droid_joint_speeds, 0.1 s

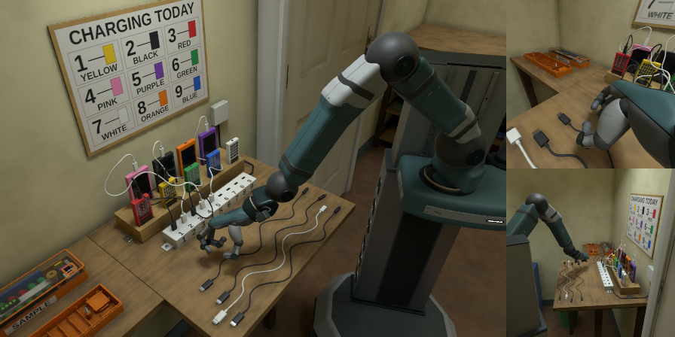R joints 64 39 110 -19 46, 365 -543 44, 53 -10 -84, -15 -99 2, 17, tips 17 25 106, 17 69 108, 7 44 74. Torso joints 594. Base. Camera 936 -322 749, -79 -18 -59, -23 97 0

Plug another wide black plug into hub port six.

[-0.16, 0.34, -0.30, -0.04, 0.17, 0.82, 0.000, 0.000, 0.000, 0.000, 0.000, 0.000, 0.000, 0.000, 0.000, -0.001, 0.000, 0.000, 0.00]
